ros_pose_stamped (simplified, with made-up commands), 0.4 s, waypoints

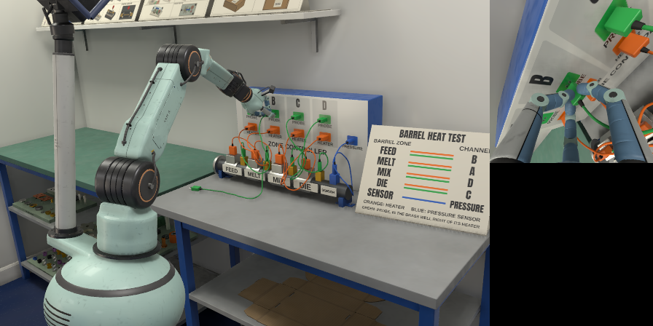R 748 190 1062, 82 1 -57, -57 -2 -82, 10, tips 0 -3 144, 18 8 145, -16 7 145. Base. Camera -675 -977 1443, 70 65 -30, 66 -75 -7
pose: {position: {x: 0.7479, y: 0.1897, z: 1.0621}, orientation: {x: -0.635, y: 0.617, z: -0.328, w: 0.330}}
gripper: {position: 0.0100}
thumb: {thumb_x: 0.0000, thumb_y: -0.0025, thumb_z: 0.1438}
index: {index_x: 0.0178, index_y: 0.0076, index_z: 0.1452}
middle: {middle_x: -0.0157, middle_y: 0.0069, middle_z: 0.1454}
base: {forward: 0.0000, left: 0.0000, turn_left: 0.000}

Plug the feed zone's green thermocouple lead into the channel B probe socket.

pose: {position: {x: 0.7614, y: 0.1890, z: 1.0601}, orientation: {x: -0.634, y: 0.617, z: -0.329, w: 0.330}}
gripper: {position: 0.0000}
thumb: {thumb_x: 0.0000, thumb_y: 0.0014, thumb_z: 0.1418}
index: {index_x: -0.0111, index_y: -0.0005, index_z: 0.1273}
middle: {middle_x: 0.0132, middle_y: -0.0001, middle_z: 0.1274}
base: {forward: 0.0001, left: 0.0000, turn_left: 0.000}
